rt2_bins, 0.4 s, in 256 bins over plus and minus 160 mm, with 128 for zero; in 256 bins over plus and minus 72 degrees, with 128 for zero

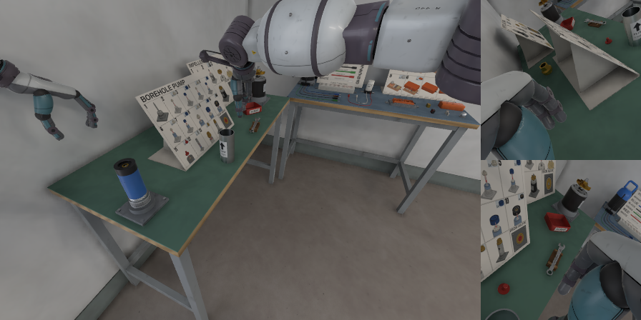R 940 51 208, 0 0 -100, 99 -17 0, 20, tips 21 29 153, 22 85 155, 9 54 93. L 758 543 208, -1 0 -100, -91 42 1, 70, tips 21 -13 153, 33 -103 155, 9 -103 155. Base. Camera 252 6 493, 80 6 -60, 7 -100 0

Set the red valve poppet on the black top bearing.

0 179 169 90 128 127 112 219 128 128 128 128 129 128 127 128 128 128 128 128 128 128 128 107 128 128 128 128 128 128 128 128 128 128 128 128
